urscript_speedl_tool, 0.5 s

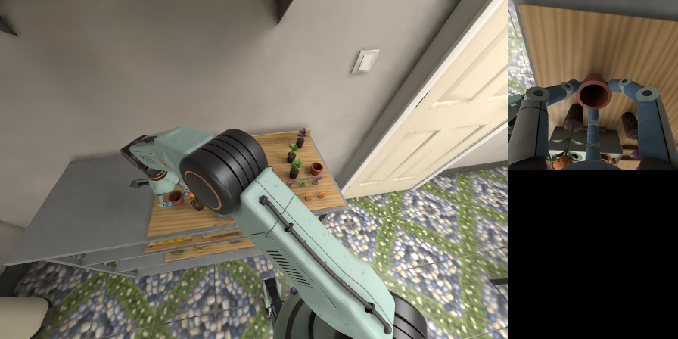R -313 597 327, 0 100 -1, 27 1 96, 49, tips 0 -31 147, 29 17 146, -28 16 147. Base. Camera 668, 0 79 61, 100 0 0

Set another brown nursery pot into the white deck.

speedl(in_tool([-0.043, 0.009, -0.178, 0.00, 0.01, 0.11]), a=5)
rq_move(194)
set_thumb([0.000, 0.000, 0.000])
set_index([0.000, 0.000, 0.000])
set_middle([0.000, 0.000, 0.000])
set_base([0.000, 0.000, 0.000])
